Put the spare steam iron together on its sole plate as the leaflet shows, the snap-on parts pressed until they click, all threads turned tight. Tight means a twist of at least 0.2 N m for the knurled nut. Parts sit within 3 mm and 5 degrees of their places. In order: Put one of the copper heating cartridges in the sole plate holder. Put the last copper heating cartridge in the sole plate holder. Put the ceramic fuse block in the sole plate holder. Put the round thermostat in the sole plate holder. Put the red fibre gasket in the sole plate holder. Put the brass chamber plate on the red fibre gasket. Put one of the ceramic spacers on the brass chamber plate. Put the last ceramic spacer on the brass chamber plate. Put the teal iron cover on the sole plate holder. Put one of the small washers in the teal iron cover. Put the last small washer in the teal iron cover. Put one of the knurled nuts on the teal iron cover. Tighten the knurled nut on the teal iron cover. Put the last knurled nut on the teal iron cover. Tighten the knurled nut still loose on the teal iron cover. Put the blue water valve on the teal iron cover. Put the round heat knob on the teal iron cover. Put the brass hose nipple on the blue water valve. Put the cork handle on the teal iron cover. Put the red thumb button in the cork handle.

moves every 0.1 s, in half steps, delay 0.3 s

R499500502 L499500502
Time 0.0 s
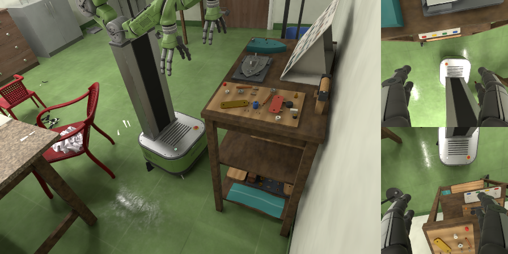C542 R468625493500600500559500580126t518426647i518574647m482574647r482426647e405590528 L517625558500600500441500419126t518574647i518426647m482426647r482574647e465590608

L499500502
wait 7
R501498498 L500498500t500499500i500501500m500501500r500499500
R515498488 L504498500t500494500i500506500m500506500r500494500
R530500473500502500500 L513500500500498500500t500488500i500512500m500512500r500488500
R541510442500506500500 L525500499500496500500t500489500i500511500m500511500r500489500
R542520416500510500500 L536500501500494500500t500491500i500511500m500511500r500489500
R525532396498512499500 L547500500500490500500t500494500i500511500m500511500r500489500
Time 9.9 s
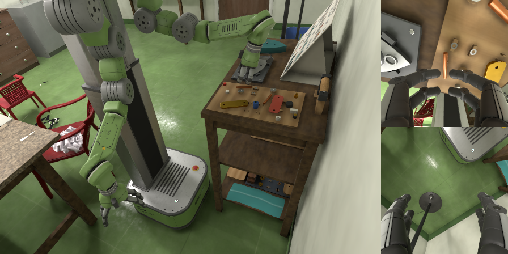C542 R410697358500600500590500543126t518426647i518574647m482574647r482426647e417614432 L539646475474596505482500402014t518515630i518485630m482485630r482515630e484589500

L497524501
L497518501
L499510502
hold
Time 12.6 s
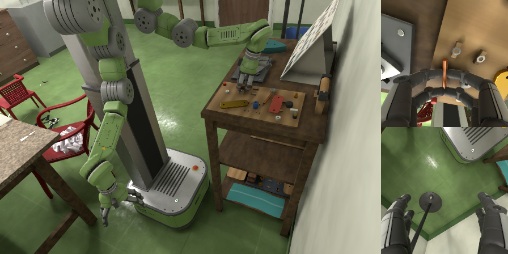C542 R410697358500600500590500543126t518426647i518574647m482574647r482426647e417614432 L539653475475597504483500401004t518510631i518490631m482494630r482506630e482594500

L505480507500498500500
L524466519502486501500t500493496i500512493m500508495r500492495
L549456537504468500500t500495497i500508495m500505497r500495497
L568450551506454501500t500496498i500507496m500503498r500497498
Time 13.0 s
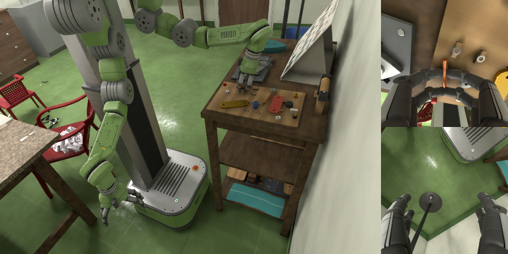C542 R410697358500600500590500543126t518426647i518574647m482574647r482426647e417614432 L539653475475597504483500402004t518510631i518490631m482494629r482506629e482594500

L578448563506448501500m500504498r500496498
Re500502500 L579448570509446500500t500495497i500509495m500505497r500495497e566452516
Re500504500 L574448574509444500500t500494496i500510494m500506496r500493496e565446522
L567448580508444502500t500493496i500511493m500508496e564452529
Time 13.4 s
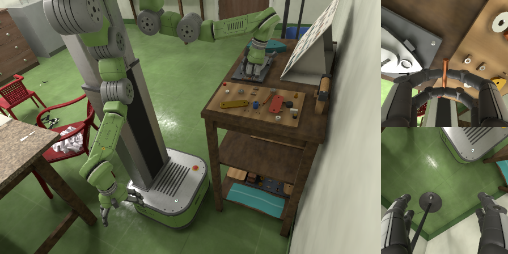C542 R410697358500600500590500543126t518426647i518574647m482574647r482426647e417614432 L548645482474597502503503400004t518510631i518490631m482494629r482506629e490588501

L561450586508442502500t500492495i500512492m500509495r500491495e560460536
L550466594507440504500i500514491m500510494r500490494
L533494601507436504500
L514532586506438505500
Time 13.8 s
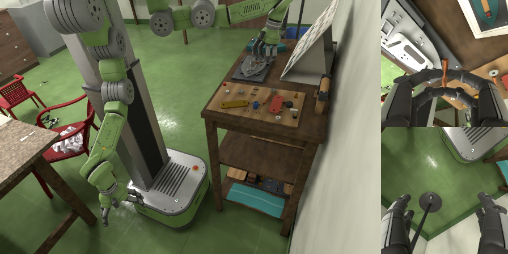C542 R410697358500600500590500543126t518426647i518574647m482574647r482426647e417614432 L564634497472596496543508410004t518510631i518490631m482494629r482506629e504578505

L498570555504444505500e500548530
Re499504502 L492582525504460502500e492550516
L494566508503480499500
L496538500503492499500
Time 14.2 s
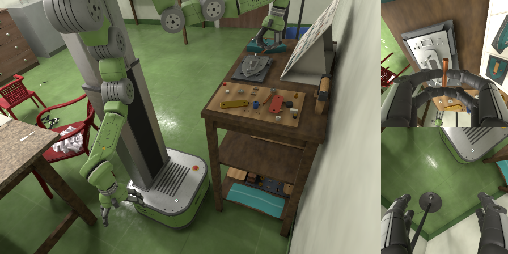C542 R410697358500600500590500543126t518426647i518574647m482574647r482426647e417614432 L572633516472595487578515439004t518510631i518490631m482494629r482506629e513577515

L496518498
hold
hold
L496498498
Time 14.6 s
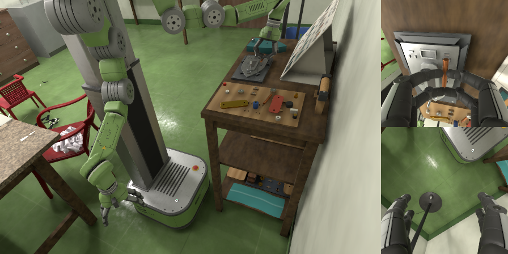C542 R410697358500600500590500543126t518426647i518574647m482574647r482426647e417615432 L571646520473595484588517455004t518510631i518490631m482494629r482506629e512585517

hold
L498500499498498499500
L497504501
L497506501
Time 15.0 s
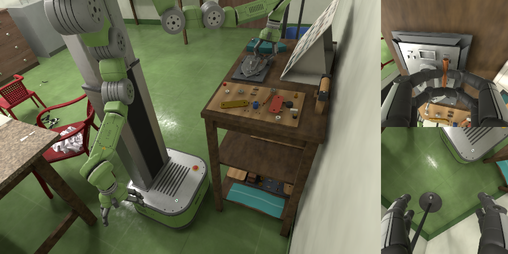C542 R410697358500600500590500543126t518426647i518574647m482574647r482426647e417615432 L571647520473595484588517456004t518510631i518490631m482494629r482506629e512586517

L497508501
L498508499
L498508499
hold
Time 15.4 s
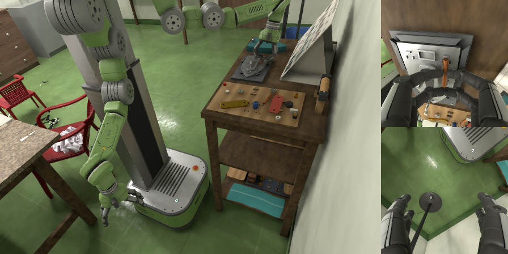C542 R410697358500600500590500543126t518426647i518574647m482574647r482426647e417615432 L571648520474595483588517456004t518510631i518490631m482494629r482506629e512586517

hold
hold
L497500501t500496497i500507496m500505497r500495497
Lt500501500i500501500m500501500r500499500
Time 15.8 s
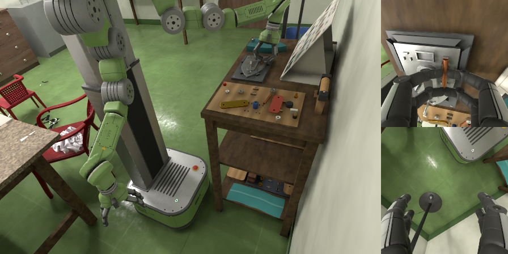C542 R410697358500600500590500543126t518426647i518574647m482574647r482426647e417615432 L571649520474595483589516456004t518510631i518490631m482494629r482506629e512587517

L497498501i500499500m500499500r500501500
Lt500502500i500498500m500498500r500502500
Lt500503500i500497500m500498499r500502499
Lt500504500i500495500m500494500r500506500
Lt500502500i500497500m500494501
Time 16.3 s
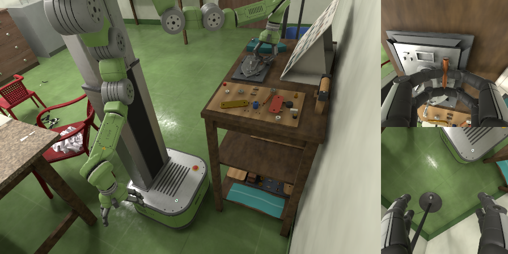C542 R410697358500600500590500543126t518426647i518574647m482574647r482426647e417615432 L571649520474595483588517456005t518511631i518490631m482493630r482507630e512587517

Lr500505501
hold
hold
L498478499
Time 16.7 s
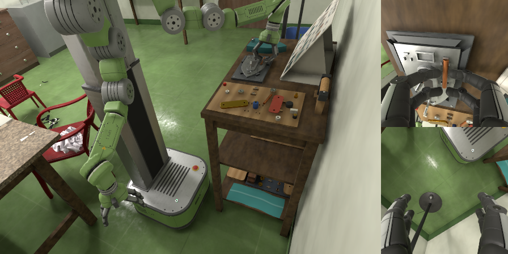C542 R410697358500600500590500543126t518426647i518574647m482574647r482426647e417615432 L571649520474595483588517456013t518515631i518486631m482488630r482512630e512587517

L497454496500498500500
L496424482m500499500
L492406467499490502500
L491418452499464502500e481458488
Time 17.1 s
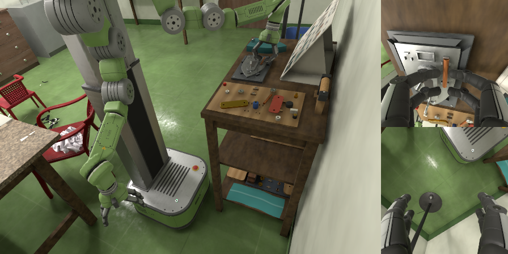C542 R410697358500600500590500543126t518426647i518574647m482574647r482426647e417615432 L571648520474595483588517456013t518515631i518486631m482487630r482514630e512586517

Re499496497 L489446447499434502500e468480488
L489470447499420502500e458504490
Re500504500 L488482449499416502500e455528488
L488490449499416502500
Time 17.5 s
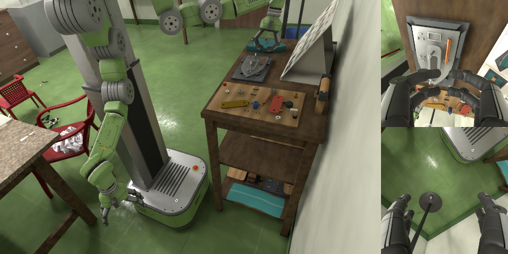C542 R410697358500600500590500543126t518426647i518574647m482574647r482426647e417614432 L570632514476595480593516467013t518515631i518486631m482486630r482514630e509578515

L489496447499416502500
L489502447499416502500
L487506446500416500500
L487508446500416500500
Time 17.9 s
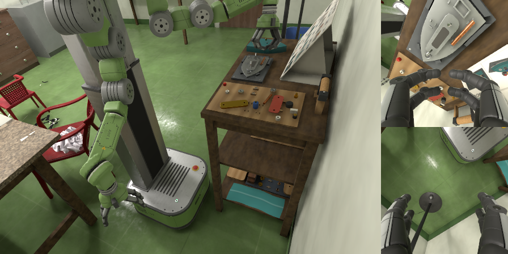C542 R410697358500600500590500543126t518426647i518574647m482574647r482426647e417614432 L569627502492595470595516526013t518515631i518486631m482486630r482514630e499583513

L488508444497416501500
L490510445497416501500
L490512445500416500500e464530479
Re500498500 L490514445500416500500e471524478
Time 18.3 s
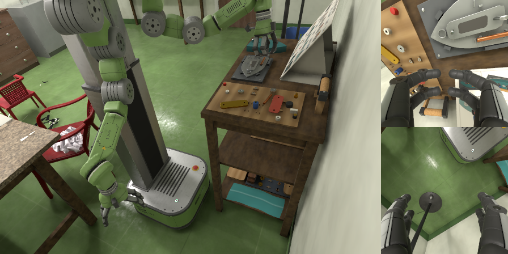C542 R410697358500600500590500543126t518426647i518574647m482574647r482426647e417614432 L568628491510595471563516576013t518515631i518486631m482486630r482514630e489597509

L490514445498416499500
L490516445498416499500
L492518446498416499500
L493520444498416499500
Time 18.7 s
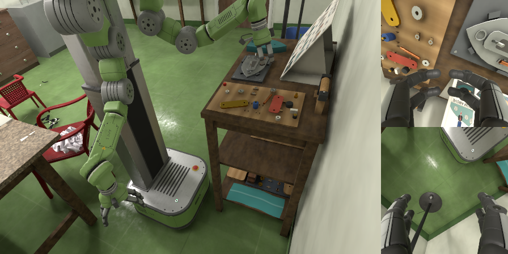C542 R410697358500600500590500543126t518426647i518574647m482574647r482426647e417614432 L566631479525595483507516598013t518515631i518486631m482486630r482514630e483605504

L492522442497420501500
L489532426499438502500
L488540415500460500500
L488538428498482499500
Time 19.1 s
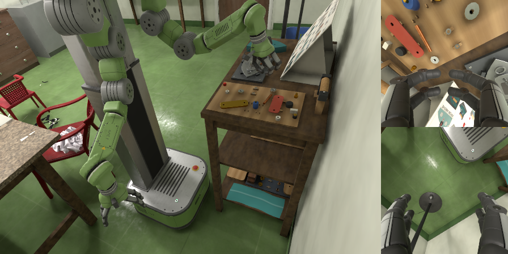C542 R410697358500600500590500543126t518426647i518574647m482574647r482426647e417614432 L565636466531595502443517580013t518515631i518486631m482486630r482514630e484608496

L490530454
L494516481
L497504496
hold
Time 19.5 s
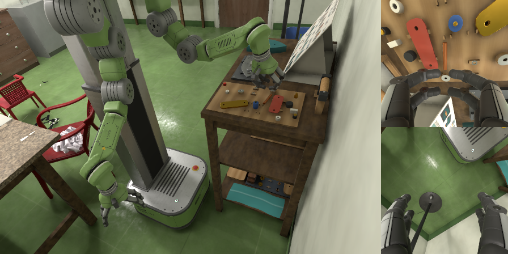C542 R410697358500600500590500543126t518426647i518574647m482574647r482426647e417614432 L563643452529595510424516563013t518515631i518486631m482486630r482514630e486608489

L499500502500500500500
hold
hold
L499504502
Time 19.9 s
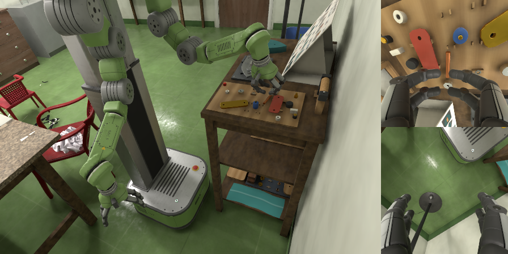C542 R410697358500600500590500543126t518426647i518574647m482574647r482426647e417614432 L562645449529595509425517563013t518515631i518486631m482486630r482514630e486609489

L498508504
L496516503
L496522503
L497526501
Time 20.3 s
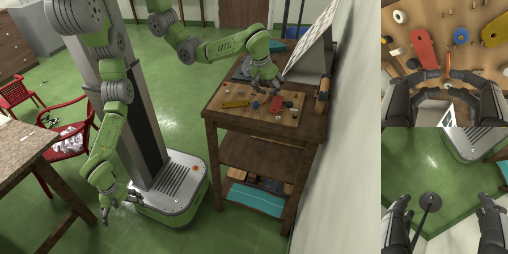C542 R410697358500600500590500543126t518426647i518574647m482574647r482426647e417614432 L562645449529595510425517563013t518515631i518486631m482486630r482514630e486609488

L497526501500502500500
L499520502
L499514502
L499506502
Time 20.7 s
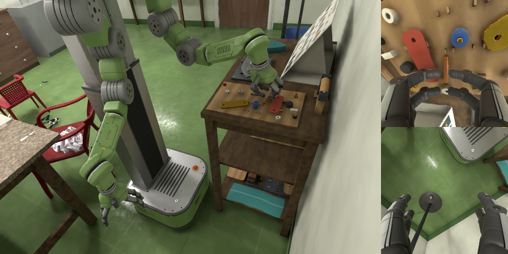C542 R410697358500600500590500543126t518426647i518574647m482574647r482426647e417614432 L562650449529595510425517563013t518515631i518486631m482486630r482514630e485611489

hold
hold
hold
Li500499500
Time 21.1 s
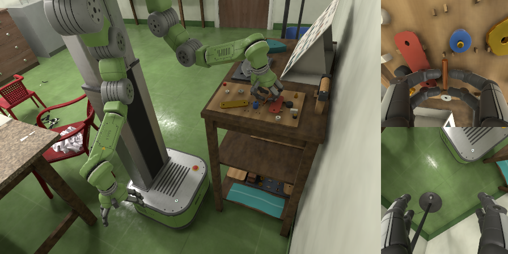C542 R410697358500600500590500543126t518426647i518574647m482574647r482426647e417614432 L562653449529595509425517564012t518515631i518486630m482486630r482514630e485612490

Lt500497499i500502500m500503500r500498500
Lt500494499i500505500m500505500r500496500
Lr500496500
Lt500496500i500504500m500505500r500496500
Lt500501500i500499500m500505500r500496500
Lm500505500r500496500
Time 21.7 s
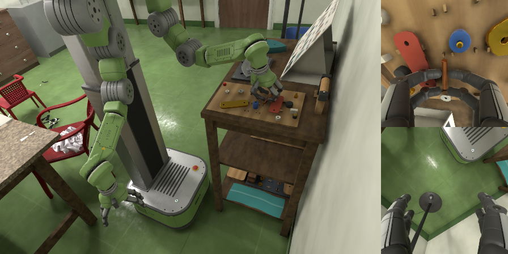C542 R410697358500600500590500543126t518426647i518574647m482574647r482426647e417614432 L562653449529595509425517564008t518512630i518488630m482488630r482512630e485612490

Lm500504500r500495500
Lt500498499i500503499m500502499r500498499
Lt500495498i500507497m500505496r500495497
Li500507497m500506496r500495496
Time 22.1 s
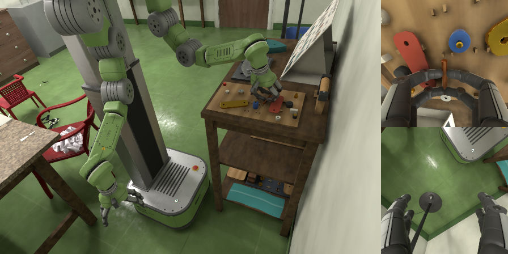C542 R410697358500600500590500543126t518426647i518574647m482574647r482426647e417614432 L562653449529595509425517564006t518511631i518489630m482493631r482508630e485612490

Lm500505497
hold
Li500507497m500505497
L499498502t500495497i500508496
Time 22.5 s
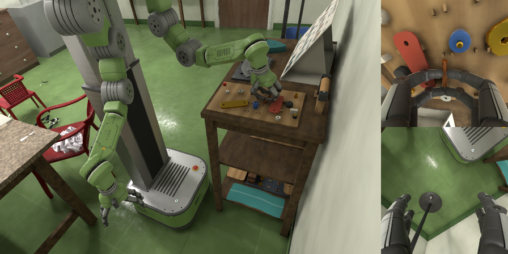C542 R410697358500600500590500543126t518426647i518574647m482574647r482426647e417614432 L562653449529595510425517564005t518510631i518489630m482494630r482507630e485612490

L496484503m500506497r500495497
L494466508
L479450527498496499500r500494497
L463444553500494500500i500509495m500507496
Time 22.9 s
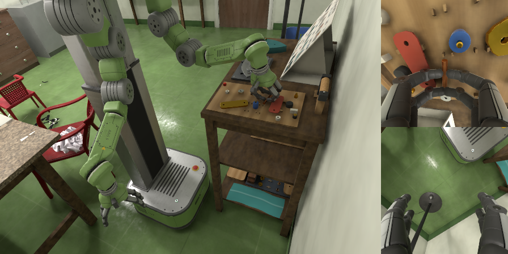C542 R410697358500600500590500543126t518426647i518574647m482574647r482426647e417614432 L562653449529595510425517564004t518510631i518490631m482495630r482506630e485612490

L453450573500492500500t500493496i500510494m500508495r500492495
L453462586502492501500i500511494m500509495r500491495
L458472598502492501500t500492495i500512493m500510494r500490494
L464478603502492501500t500491494i500513492m500511493
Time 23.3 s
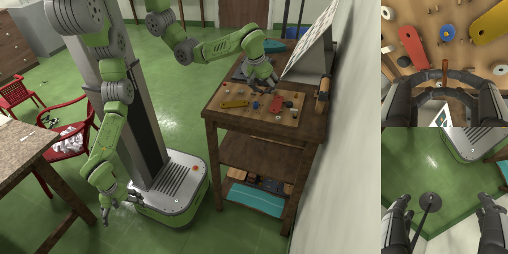C542 R410697358500600500590500543126t518426647i518574647m482574647r482426647e417614432 L558644455529595509424517562004t518510631i518490631m482495630r482506630e482611493

L472484605502490501500e451494538
L481490607502490501500r500490494e455492531
L490494610502492501500e464496522
L498498612502492501500e474500516
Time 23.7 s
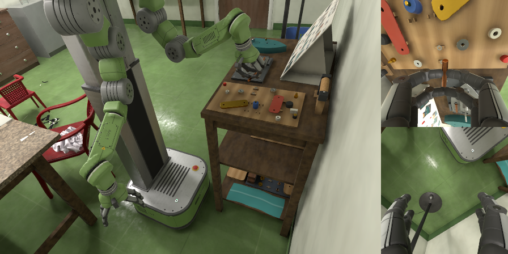C542 R410697358500600500590500543126t518426647i518574647m482574647r482426647e417614432 L549638474529595511421518558004t518510631i518490631m482495630r482506629e471611503

L505502611502490501500e486502509
L514504608502490501500e500502504
L523510607502492501500e511502501
L530516603503492499500
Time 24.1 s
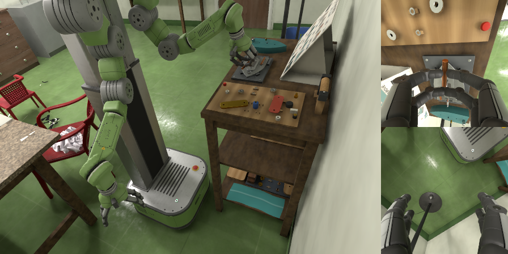C542 R410697358500600500590500544126t518426647i518574647m482574647r482426647e417613432 L547636497528595512417518553004t518510631i518490631m482495630r482506629e463610508

L534528594503492499500
L536538582503492499500
L527540557
L514536530
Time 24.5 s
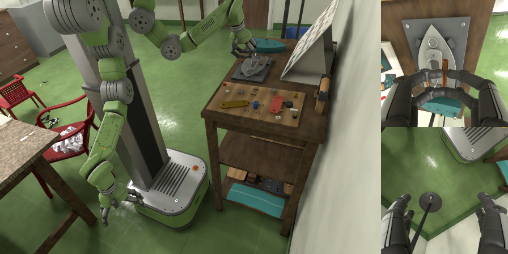C542 R410697358500600500590500543126t518426647i518574647m482574647r482426647e417614432 L551638519527595514414517548004t518510631i518490631m482495630r482506629e464611509

L506522510
hold
hold
hold
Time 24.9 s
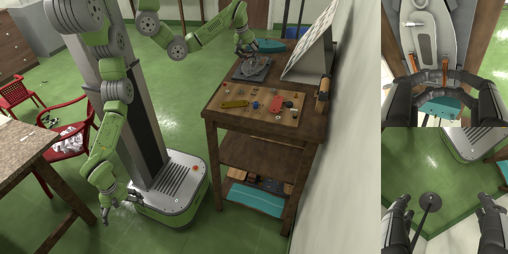C542 R410697358500600500590500543126t518426647i518574647m482574647r482426647e417614432 L557646532526595515412517545004t518510631i518490631m482495630r482506629e469613510

L497500501500498500500
hold
L498502499500498500500
L498506499
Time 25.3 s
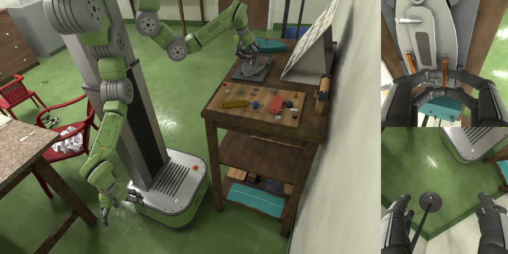C542 R410697358500600500590500543126t518426647i518574647m482574647r482426647e417614432 L557647532527595516412517545004t518510631i518490631m482495630r482506629e469614510

L500508500
L500510500
L498510499
hold
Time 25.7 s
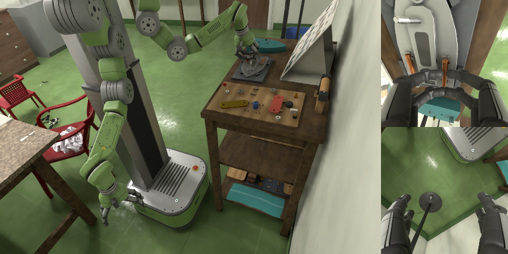C542 R410697358500600500590500543126t518426647i518574647m482574647r482426647e417614432 L557648532526595516412517544004t518510631i518490631m482495630r482506629e469614510

L497502501
hold
hold
L499500502t500496497i500507496m500505496r500495497
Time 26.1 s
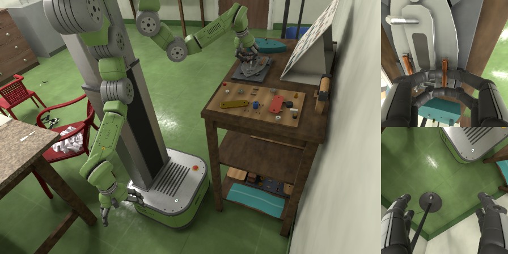C542 R410697358500600500590500543126t518426647i518574647m482574647r482426647e417614432 L557650532526595516412517544004t518510631i518490631m482495630r482506629e468614510

Lt500499500i500501500m500501500r500499500
L499498502t500501500i500499500m500499500r500501500
Lt500502500i500498500m500499500r500502500
Lt500503500i500497500m500498500
L498498499t500505500i500495500m500493500r500505500
Lt500503500i500498500m500493500r500505500
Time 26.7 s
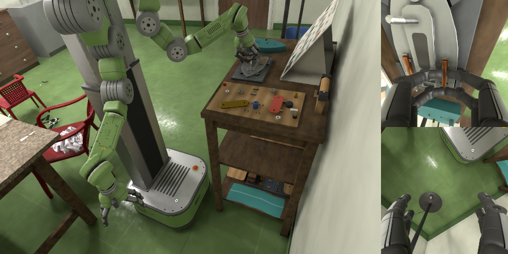C542 R410697358500600500590500543126t518426647i518574647m482574647r482426647e417614432 L557650532526595516412517544005t518510631i518489631m482494630r482507630e468614510

hold
L500496500i500499500m500497500r500503501
L500484500t500506500i500493500m500492500r500508501
L500466496t500508500i500491500m500491500r500510500
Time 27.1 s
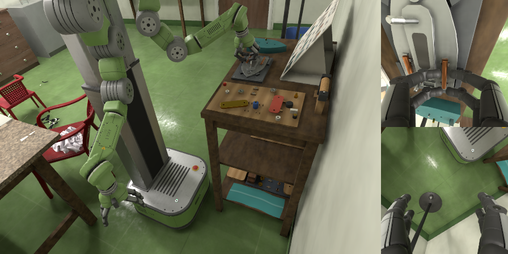C542 R410697358500600500590500543126t518426647i518574647m482574647r482426647e417614432 L557650532526595516412517544013t518515631i518486630m482489630r482511630e468614510

L504446479r500508500
L508434459501498503500
L514438433502496505500
L519450415502496505500
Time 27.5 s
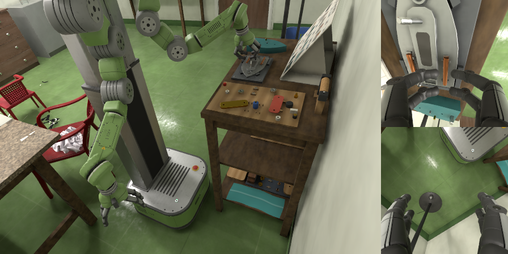C542 R410697358500600500590500543126t518426647i518574647m482574647r482426647e417614432 L557646531526595516412517544023t518520631i518481630m482481630r482519631e469614510

L522464406502498505500
L521474403502498505500
L523480399500498504500
L523486399500498504500
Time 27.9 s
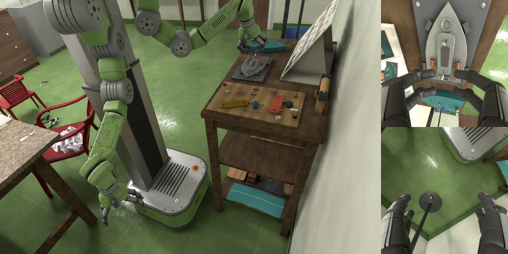C542 R410697358500600500590500543126t518426647i518574647m482574647r482426647e417614432 L560634518524595518411514542030t518523631i518477631m482478630r482523630e476608508

L521490398500498504500
L521492398501498503500
Re500502500 L520494400501498503500e541472456
Re500504500 L522496401501498503500e540464453
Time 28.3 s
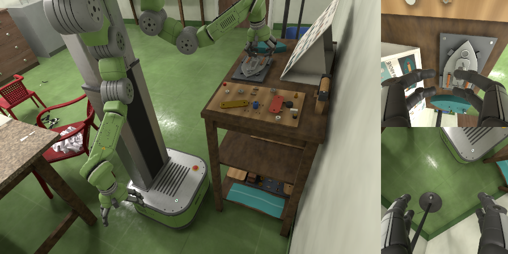C542 R410697358500600500590500543126t518426647i518574647m482574647r482426647e417614432 L565630497520596520409510541030t518523631i518477631m482478630r482523630e486603502

L522498401498498504500e543468448
L521498398498498504500e545472444
L521502398499498502500
L523502399501498503500
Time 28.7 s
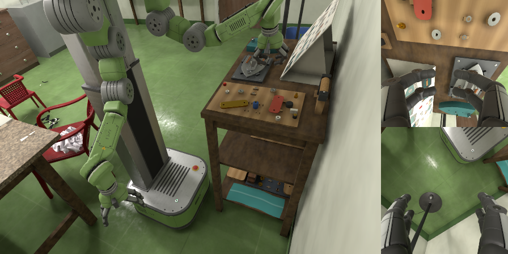C542 R410697358500600500590500543126t518426647i518574647m482574647r482426647e417614432 L570629476516596522408506539030t518523631i518477631m482478630r482523630e495597492

L523504399500498504500
L522506401
L521510407499498502500
L519510415499498502500
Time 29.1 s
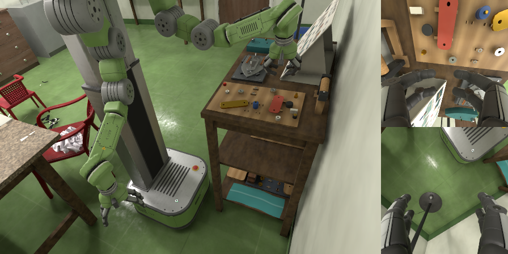C542 R410697358500600500590500543126t518426647i518574647m482574647r482426647e417615432 L575629451512596524407502537030t518523631i518477631m482478630r482523630e508588476

L515510436
L510512460
L504508484
hold
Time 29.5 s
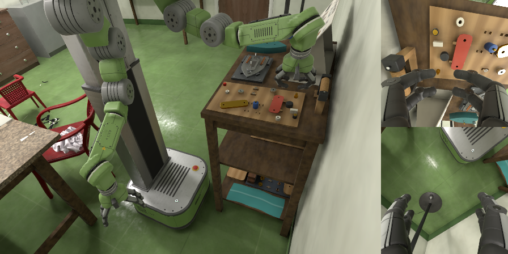C542 R410697358500600500590500543126t518426647i518574647m482574647r482426647e417615432 L579631433509596526406499535030t518523631i518477631m482478630r482523630e514582465

L500500504
hold
R500500500 L499502502
R500510500e499506497 L499510502e502506501
